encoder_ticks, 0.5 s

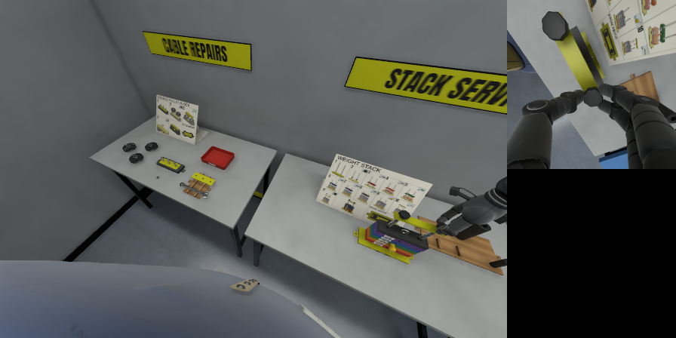R joints 105 67 -113 112 -80 2 164, 646 -487 289, -1 0 -100, 87 -50 -1, 22, tips 0 -23 176, 15 21 177, -15 22 177. Torso joints 895. Base. Camera 126 24 888, 59 29 -75, 43 -90 -1
3239,2815,765,3327,1142,2067,3915,22,0,-23,176,15,21,177,-15,22,177,895,0,0,2048

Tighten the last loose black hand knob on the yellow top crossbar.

3232,2815,774,3325,1138,2068,4005,7,0,-4,169,15,7,172,-15,8,172,895,0,0,2048
